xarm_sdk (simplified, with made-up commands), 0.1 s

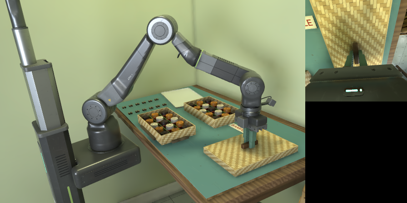R 437 -486 48, -1 0 -100, -14 -99 0, 15. Base. Camera -274 -1042 554, 47 81 -34, 84 -53 -10
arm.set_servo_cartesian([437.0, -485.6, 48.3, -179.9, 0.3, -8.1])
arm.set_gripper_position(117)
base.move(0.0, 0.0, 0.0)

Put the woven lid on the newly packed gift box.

arm.set_servo_cartesian([437.9, -485.7, 54.2, -179.9, 0.3, -8.1])
arm.set_gripper_position(0)
base.move(0.0, -0.1, 0.0)
